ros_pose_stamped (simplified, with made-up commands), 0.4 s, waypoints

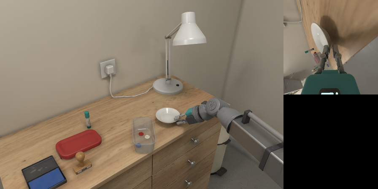R 547 -718 933, 69 -35 -63, -57 25 -78, 10. Camera 601 68 1549, 11 -84 -53, -99 -13 -1
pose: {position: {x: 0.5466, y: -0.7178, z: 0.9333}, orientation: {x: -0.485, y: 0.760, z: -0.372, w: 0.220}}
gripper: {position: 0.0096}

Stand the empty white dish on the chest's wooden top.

pose: {position: {x: 0.5459, y: -0.7180, z: 0.9194}, orientation: {x: -0.483, y: 0.757, z: -0.379, w: 0.224}}
gripper: {position: 0.0000}
